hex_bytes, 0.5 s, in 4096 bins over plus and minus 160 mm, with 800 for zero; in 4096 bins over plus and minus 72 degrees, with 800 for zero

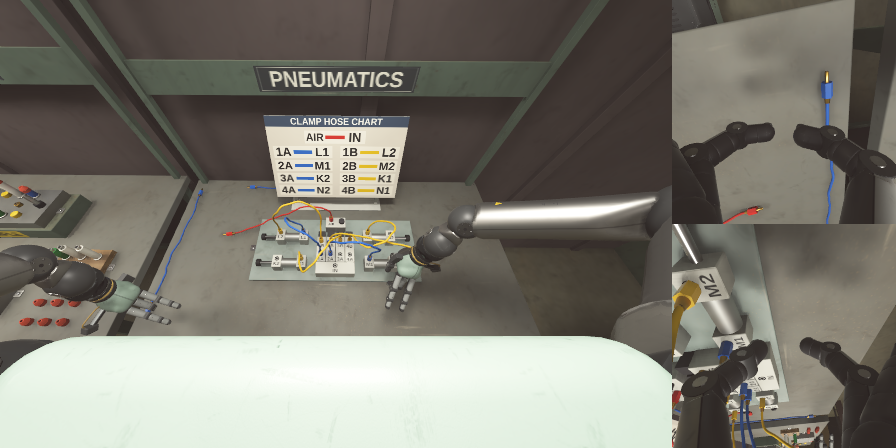R 174 702 249, -34 94 -4, -3 -5 -100, 29, tips 0 -24 145, 23 102 130, 0 22 146, -23 100 132. L -579 708 157, -1 100 -1, -97 -1 25, 15, tips 0 17 129, 23 -102 129, 0 -16 131, -23 -102 130. Base. Head 0 57. Camera 817, 0 84 54, 100 0 0

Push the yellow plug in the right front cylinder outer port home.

8028218047FD7FE7FDC418008008008008087F28008008008008047FD804804802800800800E1D800800800800800800800800800800800800803802800800800
